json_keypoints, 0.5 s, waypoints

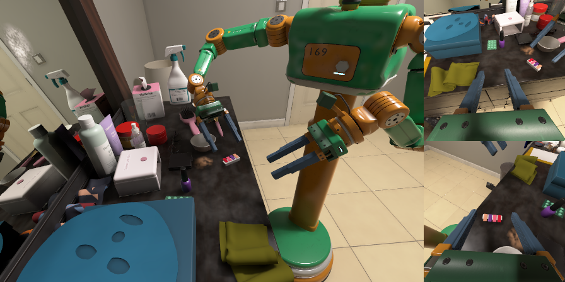R 360 -175 62, 25 76 -59, 95 -32 -1, 76. L 419 15 112, 53 -63 -57, -76 -65 1, 44. Camera 775 170 436, -59 -58 -56, -67 74 -6
{"right": {"points": [329.4, -266.6, 133.3, 314.2, -159.5, 62.5, 405.4, -190.1, 62.0]}, "left": {"points": [355.3, 91.0, 179.9, 394.8, -5.6, 112.5, 443.4, 36.1, 111.7]}}

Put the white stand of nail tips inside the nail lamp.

{"right": {"points": [331.8, -247.6, 87.8, 318.0, -140.5, 16.7, 408.7, -172.6, 15.8]}, "left": {"points": [355.5, 91.0, 179.9, 394.9, -5.5, 112.5, 443.6, 36.1, 111.7]}}
